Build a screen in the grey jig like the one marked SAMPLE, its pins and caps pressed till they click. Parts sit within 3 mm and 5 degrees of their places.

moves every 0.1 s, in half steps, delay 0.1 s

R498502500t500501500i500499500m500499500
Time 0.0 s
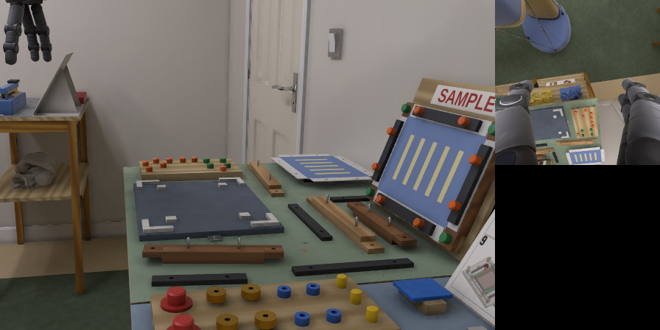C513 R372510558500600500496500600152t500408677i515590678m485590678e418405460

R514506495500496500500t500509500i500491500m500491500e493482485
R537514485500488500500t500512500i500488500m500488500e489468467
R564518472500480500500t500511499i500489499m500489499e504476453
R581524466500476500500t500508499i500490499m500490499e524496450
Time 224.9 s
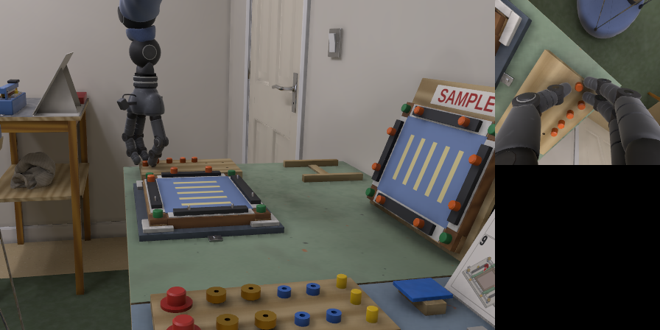C513 R437574577500600500423500563020t500477677i515520678m485520678e465445482

R498506500
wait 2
Rt500505500i500495500m500495500
hold
Rt500505500i500495500
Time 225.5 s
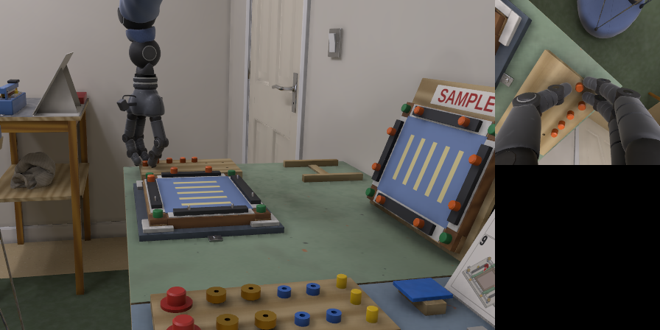C513 R437574576500600500423501563017t500479677i515518678m485518678e465445482

Rt500505500i500495500m500495500
Rt500505500i500495500m500495500
Rt500505500i500495500m500495500
Rt500506500i500495500m500495500
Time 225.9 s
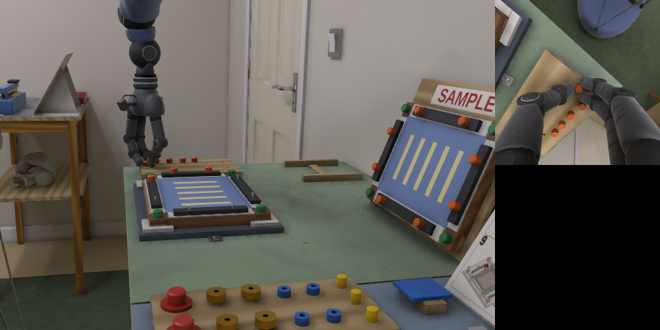C513 R437574576501600500423501564006t500484677i515512678m485513678e465445483

Rt500501500i500495500m500495500
Rt500503498i500498499m500498499
Rt500504498
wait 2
R502486498i500498499m500498499
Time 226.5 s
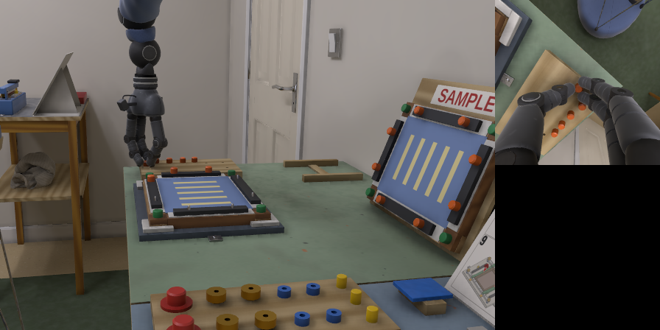C513 R437574576500600500423501563004t500484677i515510678m485511678e465445483

R511470491e494474476
R540468472e496472452
R568478456e500482432
R583484444e501488424
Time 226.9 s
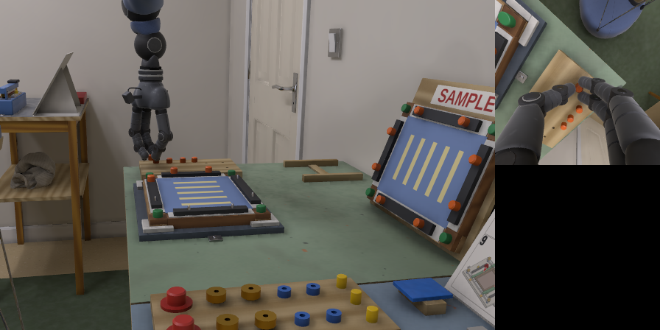C513 R443568572500600500423500563003t500485677i515511678m485511678e464441478

R585486440e499488424
R585486442e497488428
R585486442e494490434
R587484442e492490438
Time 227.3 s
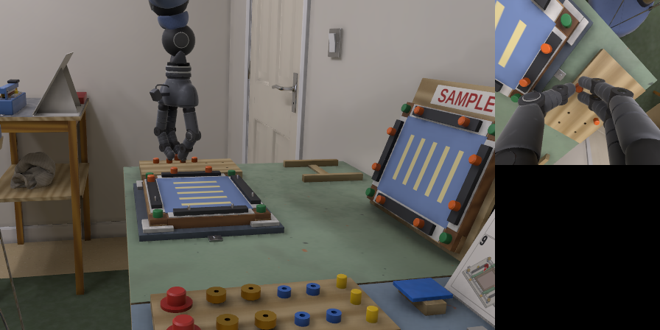C513 R462565559499600500423499563003t500485677i515511678m485511678e464439461

R587484442e493492442
R587486444e491490451
R587488442e492492457
R585490442e492496461
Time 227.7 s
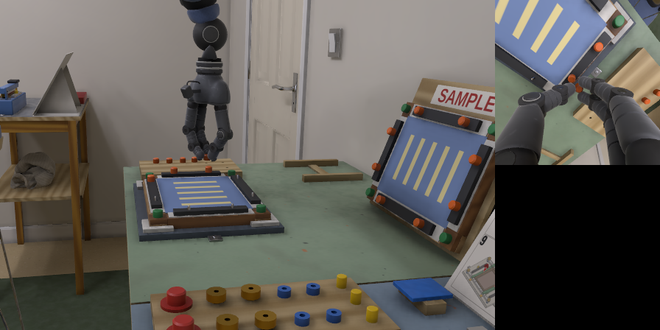C513 R481562547499600500423499563003t500485677i515511678m485511678e463437449

R580496449e495500468
R561516460
R534530479
R513526491
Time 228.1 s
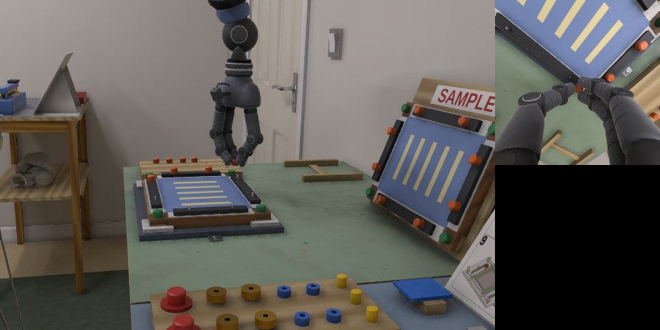C513 R497563536499600500423499563003t500485677i515511678m485511678e462437441

hold
R496500502
hold
hold
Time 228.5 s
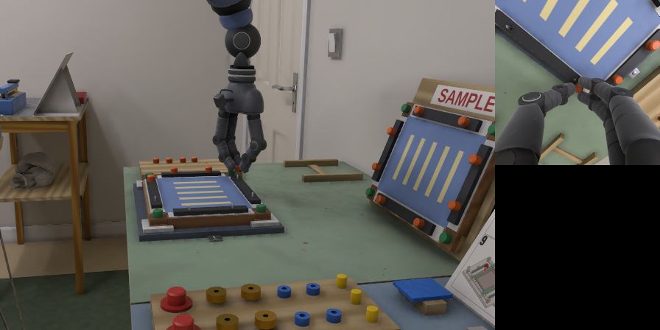C513 R498565535500600500423500563003t500485677i515511678m485511678e462439441

hold
hold
hold
R496500504
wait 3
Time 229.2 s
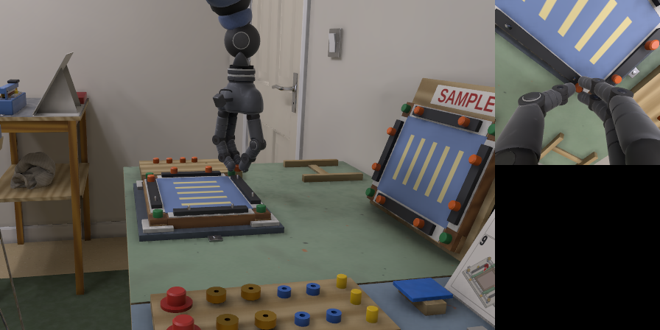C513 R498565536500600500423500563003t500485677i515511678m485511678e462439441

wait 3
R499500486
R499500472
R498500478
R497504494
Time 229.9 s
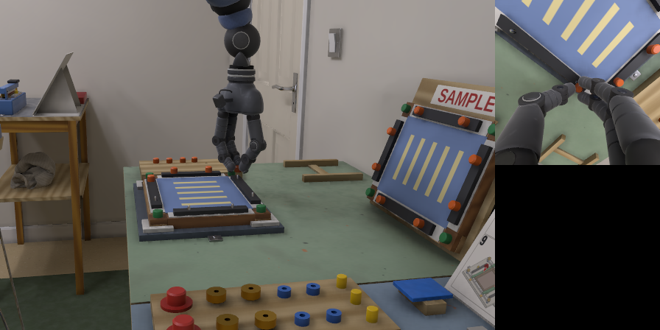C513 R498565533500600500423500563003t500485677i515511678m485511678e462439438

R498508504
R498512502
R498510500
R498508500
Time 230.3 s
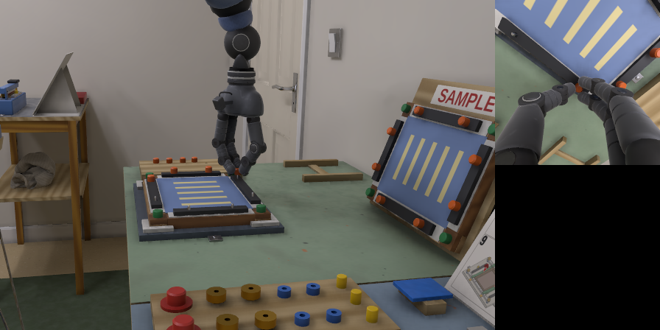C513 R498566532500600500423500563003t500485677i515511678m485511678e462440438

R498506502
hold
R498502502
hold
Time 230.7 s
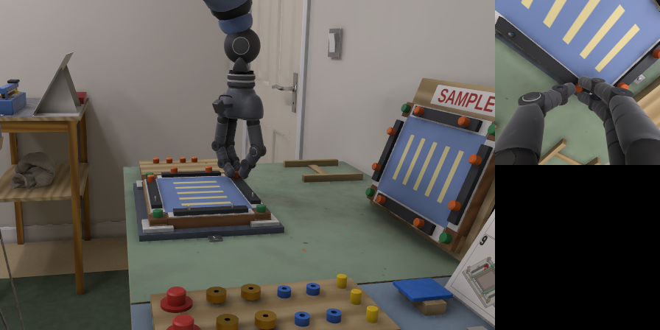C513 R498567532500600500423500563003t500485677i515511678m485511678e462441438

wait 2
Rt500502499i500499499m500499499
Rt500498500i500504500m500503500
Rt500494500i500508500m500508500
Rt500493500i500509500m500509500
Rt500495500
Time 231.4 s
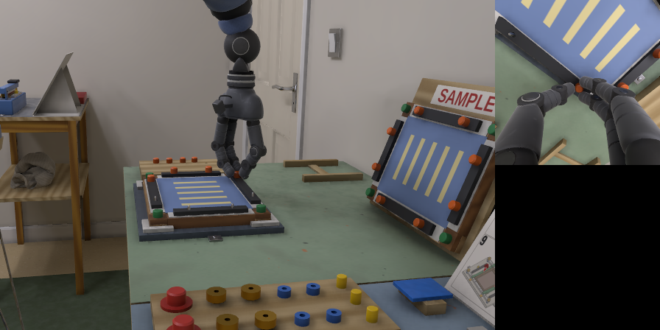C513 R498568532500600500423500563009t500483677i515514678m485514678e462441438

hold
hold
hold
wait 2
R498484502
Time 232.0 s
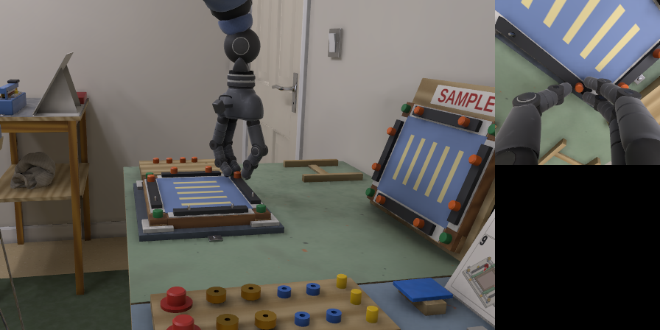C513 R498567532500600500423500563020t500478677i515520678m485521678e462441438

R496470504e492478501
R487474511
R476488518
R472498521
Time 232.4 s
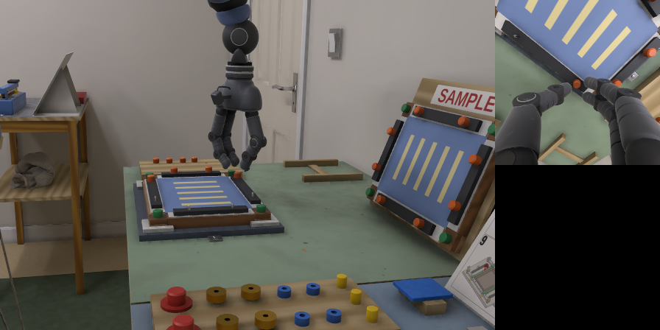C513 R496563533500600500423500563020t500478677i515520678m485521678e461438438

R476504518
R485512511
R496520502
R502520498
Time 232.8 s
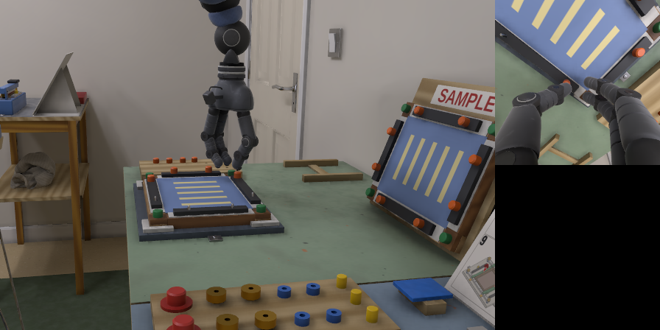C513 R492564536500600500423500563020t500478677i515520678m485521678e462438440

R502518498
R500516500
R498518500
Rt500496502
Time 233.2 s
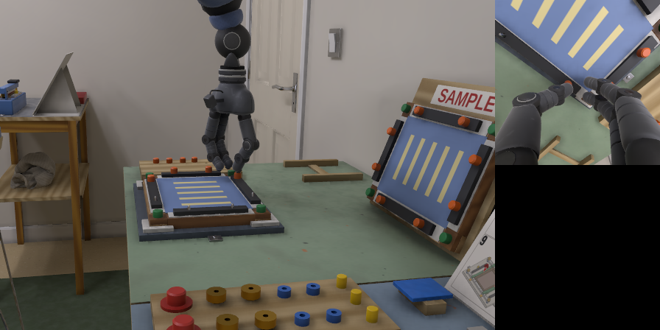C513 R493565535501600499423501563018t500481675i515520678m485521678e462439440

hold
Rt500495503
Rt500494503
R496512502
R491494509t500493503
R482478520t500493503e495484507
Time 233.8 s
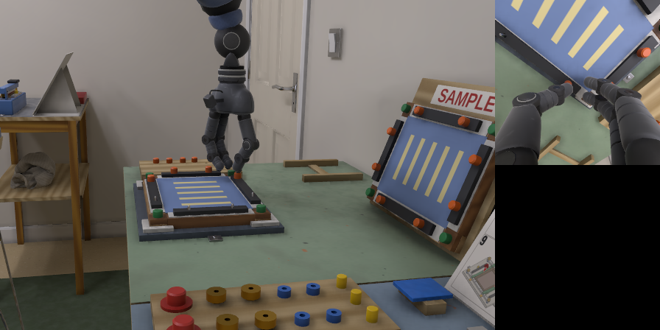C513 R493565535501600499423501563019t500480676i515520678m485521678e462439440

R462476542t500497501e496480524
R440486564t500502499
R431498577t500504499
R429504579t500503499
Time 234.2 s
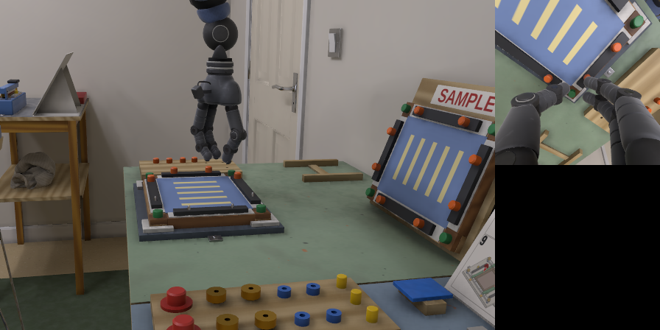C513 R484562546500600500423500563023t500476677i515520678m485521678e462436446

R431506577
R430508575e504502568
R429506577
R429506577
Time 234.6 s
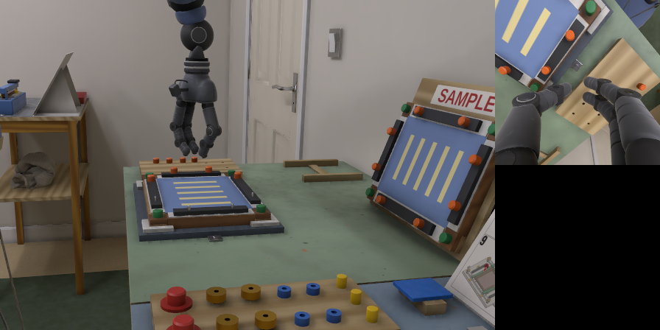C513 R469563562500600499423501564021t500478677i515520678m485521678e463437460

R431508577
R432508574
R432508574e495504575
R434508570
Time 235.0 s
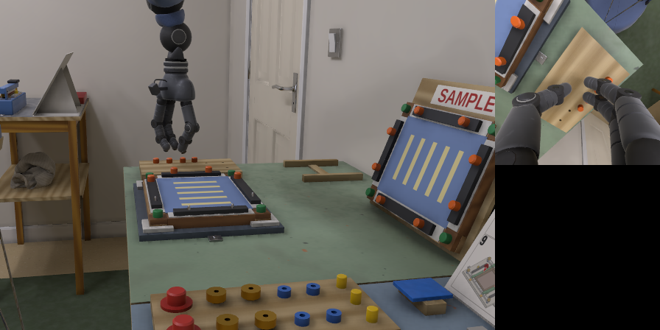C513 R454564578500600500423500563020t500478677i515520678m485521678e463439476

R447512557
R463516539
R480512520
hold
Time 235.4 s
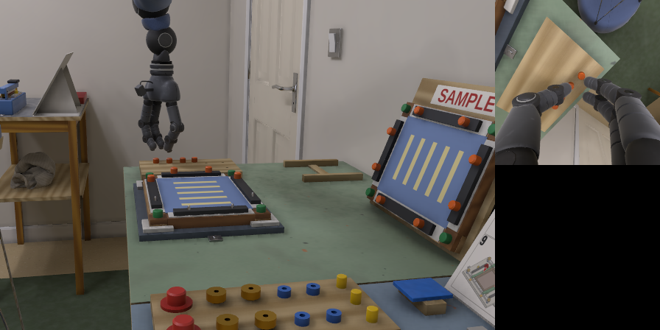C513 R445566589500600499423501563021t500478677i515521678m485521678e462441490

hold
hold
hold
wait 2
R498502500
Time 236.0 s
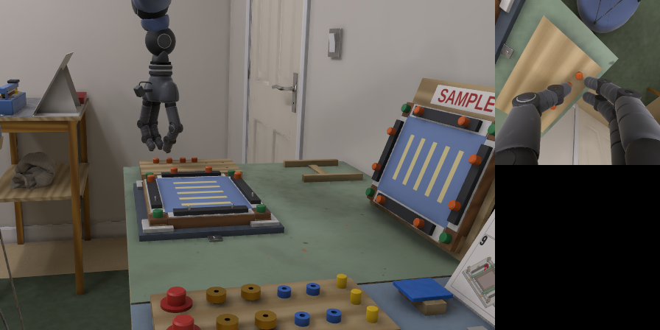C513 R444566589500600500423500563021t500478677i515521678m485521678e462441490

hold
R500502498
hold
R498502500
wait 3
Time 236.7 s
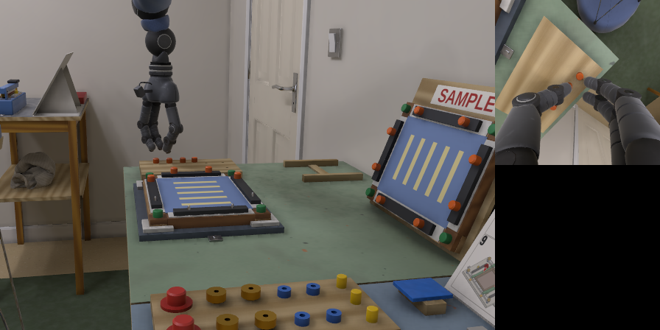C513 R444567589500600500423500563021t500478677i515521678m485521678e462441490

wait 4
R489512491
R480520482
R485520485
R493514495
